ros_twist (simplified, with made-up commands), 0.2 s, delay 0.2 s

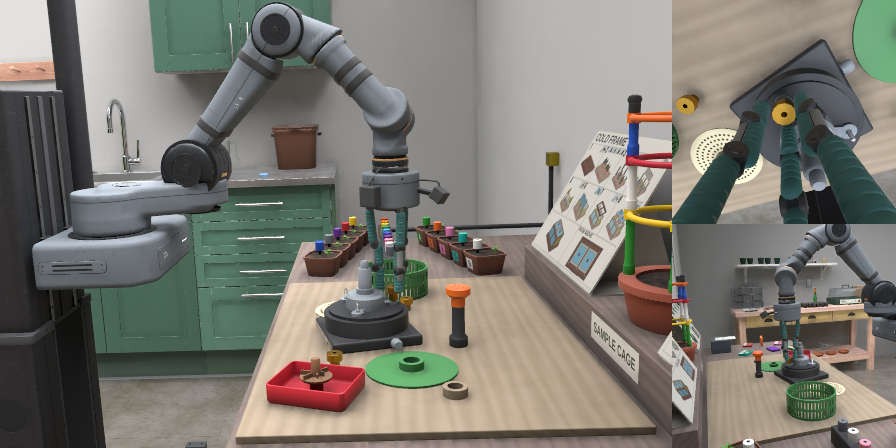R 559 3 108, 0 0 -100, 38 -93 0, 30. Base. Camera 514 -1223 439, -4 98 -18, 100 4 -4

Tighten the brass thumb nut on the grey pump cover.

twist: {linear: {x: 0.000, y: 0.000, z: 0.000}, angular: {x: -0.01, y: 0.00, z: 2.04}}
gripper: {position: 0.030}
cmd_vel: {linear: {x: 0.000, y: 0.000}, angular: {z: 0.00}}
